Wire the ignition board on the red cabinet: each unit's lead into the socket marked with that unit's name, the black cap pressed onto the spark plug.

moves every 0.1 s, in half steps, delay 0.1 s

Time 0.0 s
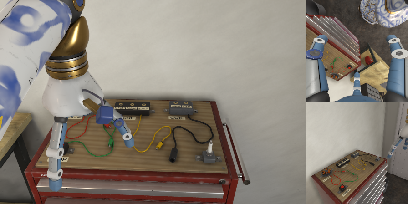C532 R468578339500600501402500478142t500418647i571541647m429541647e451556270

hold
B502500499
B506499497
B512498494
B519497491
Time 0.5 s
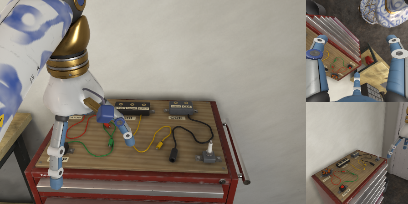C532 R468578340500600501402500478142t500418647i571541647m429541647e451556271

B525496489
B530496486
B534495484
B540494481
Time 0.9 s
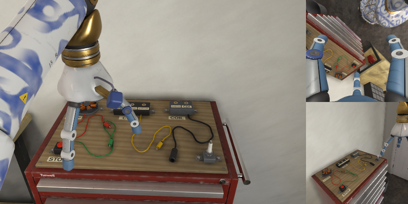C532 R471578350500600501402500482142t500418647i571541647m429541647e451556281

B544493480
B546492478
B548492477
B549492476
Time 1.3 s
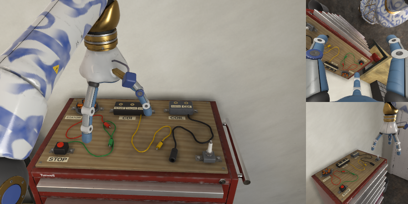C532 R477578368500600501401500488142t500418647i571541647m429541647e453556299

B551492476
B550492477
B550492477
B547492478
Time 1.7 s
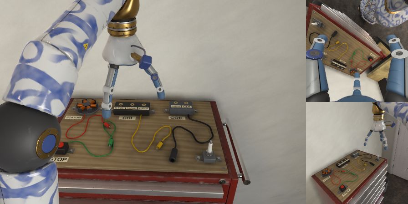C532 R484578387500600501400500495142t500418647i571541647m429541647e456556320

B544493479
B540494481
B537495483
B532495485
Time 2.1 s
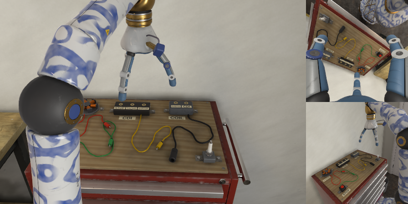C532 R492579403500600500400500501142t500418647i571541647m429541647e460556338

B527496487
B521497490
B515498493
B509499496
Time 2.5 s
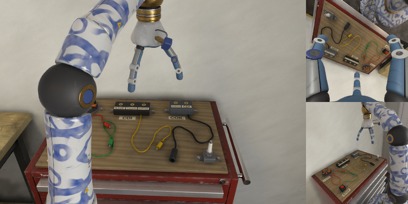C532 R497578412500600500400500504142t500418647i571541647m429541647e462556350

hold
hold
hold
hold
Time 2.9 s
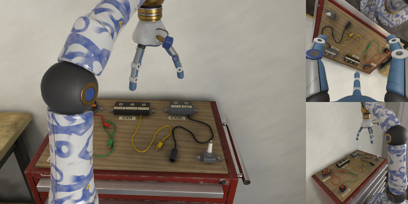C532 R497578413500600501400500505142t500418647i571541647m429541647e463556352

hold
R500496500
R500486500e500488500
R500472500e500470500
R500458500e500458500
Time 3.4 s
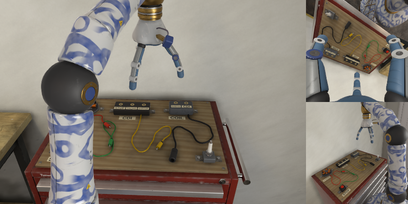C532 R497577413500600500400500505142t500418647i571541647m429541647e463556352

R500448500e502458505
R500448500e503458506
R500456500e501458503
R500458500e500458500
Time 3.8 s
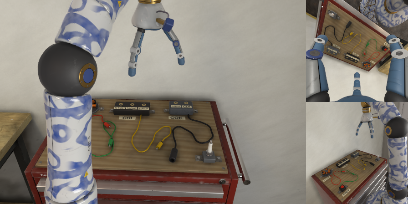C532 R497567413500600501400500505142t500418647i571541647m429541647e463547353

R500458500e500458500
R502458501e500458500
R500462500e499456497
R500470500e496456491
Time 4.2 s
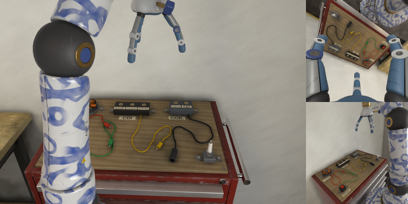C532 R497558413500600501400500505142t500418647i571541647m429541647e463538353

Re498474492
hold
hold
hold
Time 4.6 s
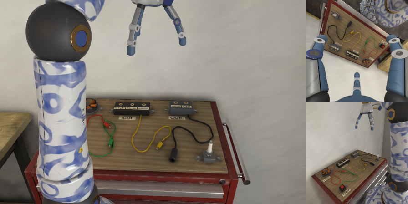C532 R497555413500600500400500505142t500418647i571541647m429541647e463532352

hold
R489518512499504497500t500503500i498499500m502499500
R474538527497508494500t500508500i493496500m507496500
R460558539494514490500t500512500i490494500m510494500
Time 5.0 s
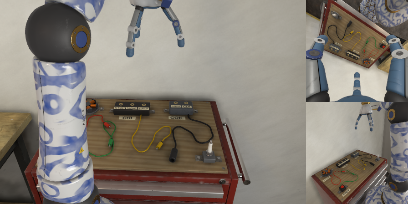C532 R496557415501600500400501507142t500420647i569540647m431540647e463532352

R450570548493518487500t500510500i491495500m509495500
R446580552493522484500t500508500i491495500m509495500
R445582554494524483500t500506500i491495500m509495500
R445584554492524482500t500505500i491495500m509495500
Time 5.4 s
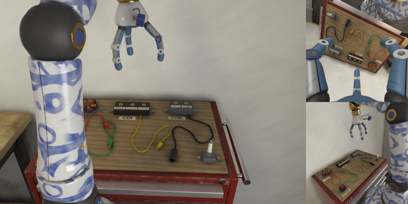C532 R486573425511599493403512520116t500433647i557533647m443533647e460533353

R445584554492524482500t500506500i491495500m509495500
R445586557491526479500t500507500i491495500m509495500
R445586557491528479500t500508500i491494500m509494500
R446586555492528482500t500508500i490494500m510494500
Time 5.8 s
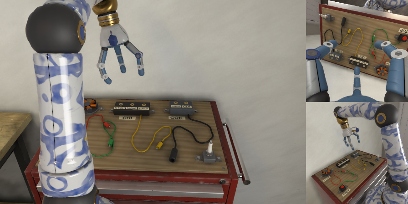C532 R475590436523596484411528536094t500442647i546527647m454527647e458535364

R447586553492526482500t500508500i490494500m510494500
R448590551493526480500t500508500i490494500m511494500
R448590551493526480500t500508500i489494500m511494500
R448590551492526482500t500511499i489494499m511494499
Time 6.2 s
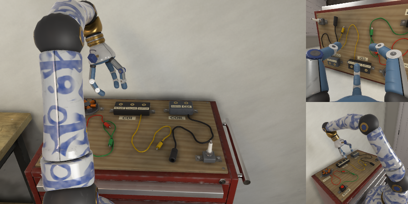C532 R464609447532590472425542550068t500452647i534520647m466519647e452543382

R452590549491524483500t500512499i489494499m512493499
R457588545493520484500t500512500i490495500m507496500
R461582540495516488500t500512500i496498500m504498500
R469570531498512492500t500511500i497498500m503498500
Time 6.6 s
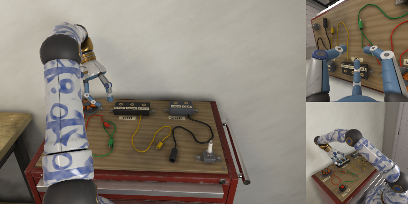C532 R454627457538584461440555558040t500466647i522513647m478513647e444560401

R477562524498508495500t500502499i496497498m505497498
R485548515499504497500t500507497i486491494m514492494
R491536509t500504500i499500500m501500500
R496518503t500502501i503502502m497502502
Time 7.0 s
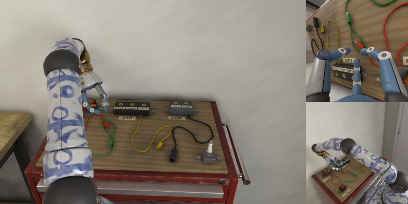C532 R450639461539582457445558560021t500475645i514508644m486508644e440572409

Rt500501502
Rt500503499i496497498m504497498
Rt500501500i501501500m499501500
Rm498501501
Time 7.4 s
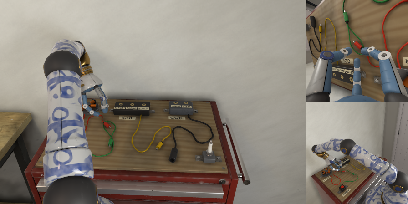C532 R449641461538582457445557560023t500478646i516509645m484509645e440573410

hold
R506504494i502501501
R512512482
R516520475500502500500
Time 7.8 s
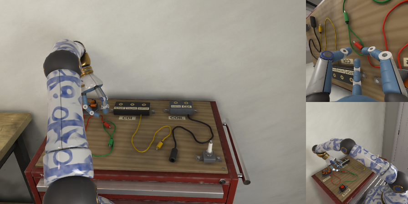C532 R450641460538582458445557560028t500478646i519511646m481511647e440573410

R515526477
R512530484
R508530491
R502524497
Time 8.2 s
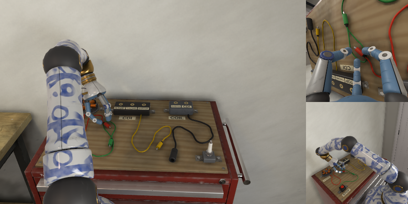C532 R453647456538582457445557561028t500478646i519511647m481511647e441569408

R500518500
R500512500
hold
R501504498
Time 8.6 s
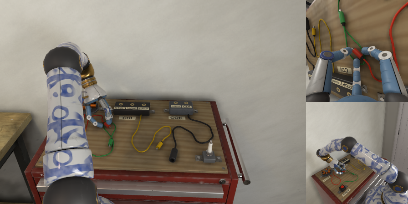C532 R453650456538582457445557561028t500478646i519510646m481510646e441570408

hold
Rm499502501
Ri501502501m499503501
R501506498t500505500i496499500m505499500
R503508499500502500500t500510500i491496500m509496500
R505510498500504500500t500501500i498500500m502500500
Rt500504498i494498498m505498498
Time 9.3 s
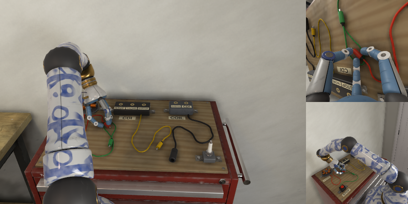C532 R453651456538582457445557561018t500482646i516508646m485507646e441570408

Rt500504498i494499498m505499498
hold
hold
hold
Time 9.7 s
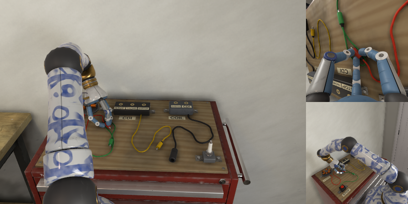C532 R453651456537582457446557562013t500485645i513505645m487505645e442570408

R504490500
R509476500504502500500
R519466499516510504500
R528464500525516509500
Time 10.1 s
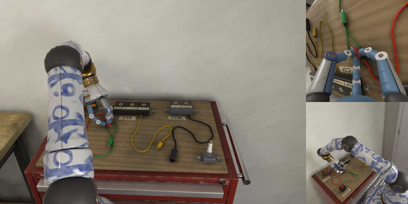C532 R455648456536583458447555564011t500487645i513506645m487506645e442569408

R534468501531520510500t500499500i497500499m504500499
R533474502531520510500
R533478502531520510500
R533482502531520510500
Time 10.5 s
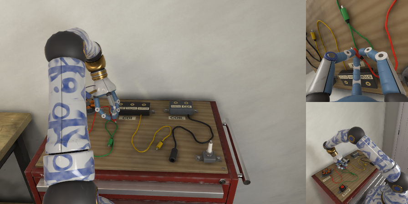C532 R461643457525593473453536581012t500486645i513506646m487506646e448557399

R533486502531520510500
R531488501531518510500
R534488501531520510500
R533490502531520510500
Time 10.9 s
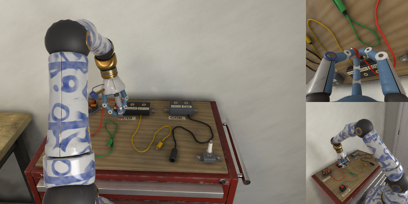C532 R467640458515599492464513592012t500486645i513506646m487506646e453548390

R533492502531520510500
R532492504531518510500
R532494504531518510500
R532496504530520512500
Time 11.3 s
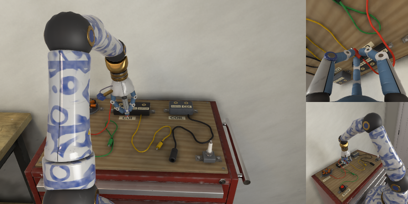C532 R474639459508599512477490597012t500486645i513506646m487506646e458542380

R533496507532520513500
R535496508531520510500
R536498513531518510500
R534502517531518510500
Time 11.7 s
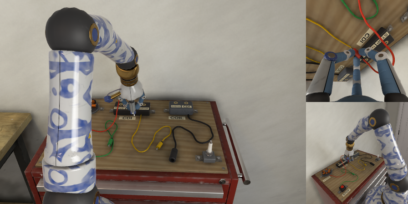C532 R481638462503594533493467594012t500486645i513506646m487506646e461539373

R530504519524516506500
R521506519516512504500
R508506514
R503502506
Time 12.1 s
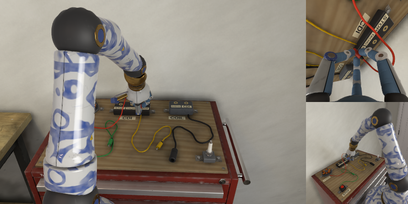C532 R486639466502588547504453588012t500486645i513506646m487506646e465538372

hold
R500498500502500501500
R500500500
hold
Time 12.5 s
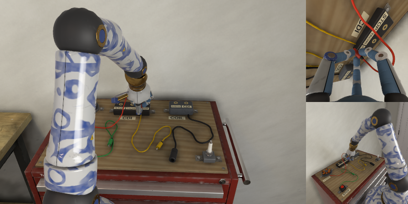C532 R487639466502588547504453588012t500486645i513506646m487506646e465539372

R498502499
R492514502m503499499
R486528508t500500501
R488528516t500499501i498501500m502500500
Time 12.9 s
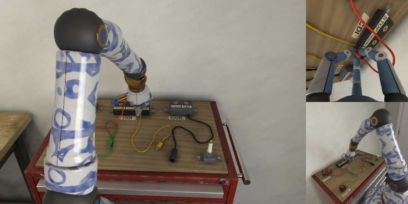C532 R485641467502588547504453588012t500486645i513506646m487506646e465539373

R491520520
R496510519
R498506515i498501499m501500499
R501502514
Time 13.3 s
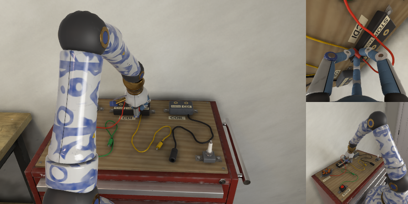C532 R484645470502588547505453588014t500485646i514506646m487506646e465541378

R501502514i499501500m501501500
hold
R502500505t500504499
hold
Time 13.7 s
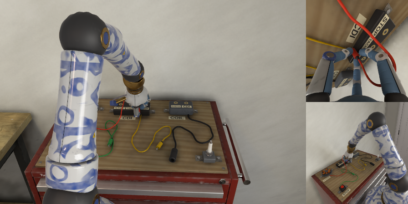C532 R484645472502588547505453588016t500480647i513507646m487507646e466542379

hold
hold
Rt500505498
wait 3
R501490498497500501500t500507498i498499499m502499499
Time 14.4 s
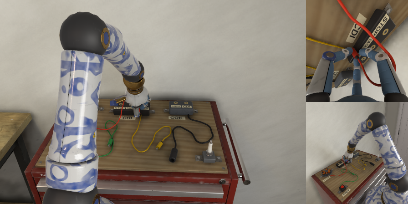C532 R484645472502588547504453588017t500479648i513507646m488507646e466542379

R500480496493498501500t500510496i494497497m506497497
R503466499486498504500
R507456508478500506500t500508497i494497497m506497497e489508515
R517456528471500507500i494496497m506496497e496526544
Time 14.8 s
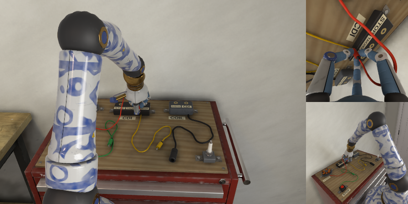C532 R484641471500591542504458590011t500484646i511507645m489507645e465542379

R520466546468498507500t500507497i493495496m507495496e509544569
R522484551470498508500t500508496i491495495m508495495e518556579
R519496547477500508500t500509496i490494495m509494495
R514506536484500505500t500510495i489494494m510494494
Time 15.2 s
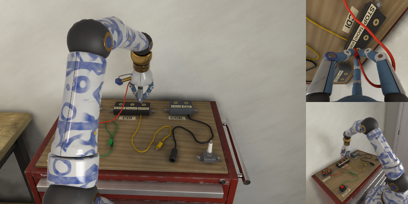C532 R487634478495597522505478597010t500485646i511506645m490506645e466550391

R509508525489500503500i489493494m511493494
R504506514t500511495i488493493m512493493
R502502505t500512494i487492492m513492492
Rt500513493i486492491m514491491
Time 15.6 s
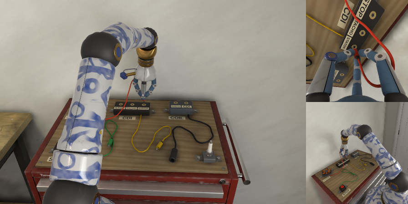C532 R489636484492599513506487599009t500485646i510506645m490506645e469558400

Rt500514493i485491490m515491490
R501500498503500499500i484491490m516490490
R500506496513500498500t500515492i483490489m517490489
R499512493521500496500
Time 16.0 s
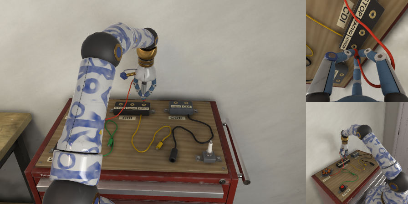C532 R490636484493599514506486599008t500486646i510506645m491506645e469558400

R499514493518502496500
R499512497
R500510500
R500508500
